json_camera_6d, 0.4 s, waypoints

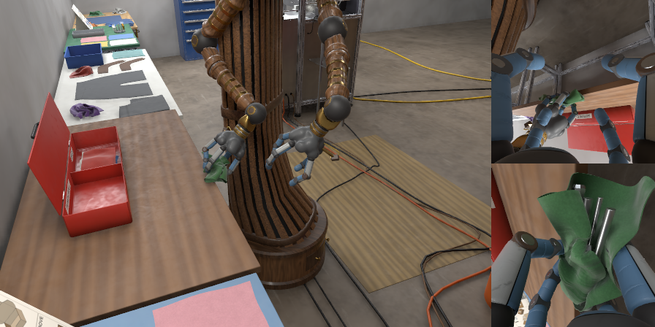R -137 26 1424, -62 76 17, 74 65 -19, 24, tips 0 -23 175, 21 3 175, 2 21 174, -20 -2 174. L 137 10 1287, -52 64 56, 38 76 -53, 119, tips 0 70 179, 70 0 179, 0 -69 179, -69 0 179. Base. Camera 1599, -3 -86 -51
{"right": {"position": [-0.137, 0.026, 1.424], "rotation": [0.256, -0.012, 0.967, 0.739, 0.646, -0.188], "gripper": 0.024, "thumb": [0.000, -0.023, 0.175], "index": [0.021, 0.003, 0.175], "middle": [0.002, 0.021, 0.174], "ring": [-0.020, -0.002, 0.174]}, "left": {"position": [0.137, 0.010, 1.287], "rotation": [0.767, 0.064, 0.639, 0.376, 0.762, -0.527], "gripper": 0.119, "thumb": [0.000, 0.070, 0.179], "index": [0.070, 0.000, 0.179], "middle": [0.000, -0.069, 0.179], "ring": [-0.069, 0.000, 0.179]}, "base": [0.000, 0.000, 0.000]}

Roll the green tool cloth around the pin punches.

{"right": {"position": [-0.136, 0.023, 1.423], "rotation": [0.257, -0.014, 0.966, 0.741, 0.644, -0.188], "gripper": 0.002, "thumb": [0.000, -0.014, 0.171], "index": [0.007, 0.000, 0.168], "middle": [0.001, 0.008, 0.169], "ring": [-0.007, 0.000, 0.169]}, "left": {"position": [0.137, 0.010, 1.287], "rotation": [0.766, 0.064, 0.639, 0.376, 0.762, -0.527], "gripper": 0.119, "thumb": [0.000, 0.069, 0.179], "index": [0.069, 0.000, 0.179], "middle": [0.000, -0.070, 0.179], "ring": [-0.069, 0.000, 0.179]}, "base": [0.000, 0.000, 0.000]}
